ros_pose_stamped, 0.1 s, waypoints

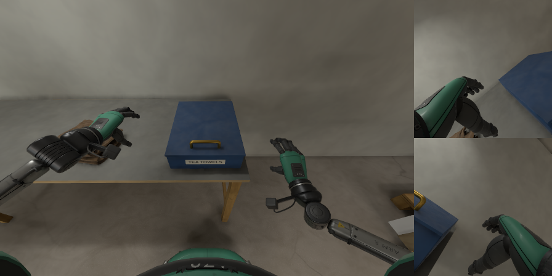R 430 -251 161, 80 3 -60, 60 1 80, 90, tips 15 -6 125, 21 100 125, 4 99 126, -12 99 121, -27 99 105. L 477 270 247, 56 -8 -83, -82 13 -56, 90, tips 15 6 124, 21 -99 125, 4 -99 125, -13 -99 122, -27 -96 106. Base. Head 0 42. Camera 107 0 577, 71 0 -71, 0 -100 0
right_pose: {position: {x: 0.4303, y: -0.2508, z: 0.1608}, orientation: {x: 0.626, y: 0.641, z: 0.322, w: 0.306}}
right_gripper: {position: 0.0904}
right_thumb: {thumb_x: 0.0146, thumb_y: -0.0062, thumb_z: 0.1246}
right_index: {index_x: 0.0212, index_y: 0.0995, index_z: 0.1253}
right_middle: {middle_x: 0.0039, middle_y: 0.0989, middle_z: 0.1257}
right_ring: {ring_x: -0.0125, ring_y: 0.0994, ring_z: 0.1211}
right_little: {little_x: -0.0273, little_y: 0.0991, little_z: 0.1051}
left_pose: {position: {x: 0.4771, y: 0.2699, z: 0.2470}, orientation: {x: -0.622, y: 0.726, z: -0.222, w: 0.192}}
left_gripper: {position: 0.0897}
left_thumb: {thumb_x: 0.0148, thumb_y: 0.0056, thumb_z: 0.1244}
left_index: {index_x: 0.0212, index_y: -0.0994, index_z: 0.1254}
left_middle: {middle_x: 0.0037, middle_y: -0.0987, middle_z: 0.1254}
left_ring: {ring_x: -0.0127, ring_y: -0.0994, ring_z: 0.1220}
left_little: {little_x: -0.0270, little_y: -0.0961, little_z: 0.1064}
base: {forward: 0.0000, left: 0.0000, turn_left: 0.000}
head: {pan: 0.001, tilt: 0.733}

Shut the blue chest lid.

right_pose: {position: {x: 0.4325, y: -0.2757, z: 0.1678}, orientation: {x: 0.629, y: 0.641, z: 0.316, w: 0.306}}
right_gripper: {position: 0.0894}
right_thumb: {thumb_x: 0.0146, thumb_y: -0.0061, thumb_z: 0.1246}
right_index: {index_x: 0.0212, index_y: 0.0991, index_z: 0.1253}
right_middle: {middle_x: 0.0039, middle_y: 0.0991, middle_z: 0.1257}
right_ring: {ring_x: -0.0125, ring_y: 0.0996, ring_z: 0.1211}
right_little: {little_x: -0.0273, little_y: 0.0994, little_z: 0.1052}
left_pose: {position: {x: 0.4757, y: 0.2616, z: 0.2500}, orientation: {x: -0.622, y: 0.726, z: -0.222, w: 0.190}}
left_gripper: {position: 0.0895}
left_thumb: {thumb_x: 0.0149, thumb_y: 0.0055, thumb_z: 0.1243}
left_index: {index_x: 0.0212, index_y: -0.0993, index_z: 0.1255}
left_middle: {middle_x: 0.0037, middle_y: -0.0989, middle_z: 0.1254}
left_ring: {ring_x: -0.0126, ring_y: -0.0996, ring_z: 0.1219}
left_little: {little_x: -0.0276, little_y: -0.0993, little_z: 0.1051}
base: {forward: -0.0004, left: 0.0000, turn_left: 0.000}
head: {pan: -0.001, tilt: 0.733}
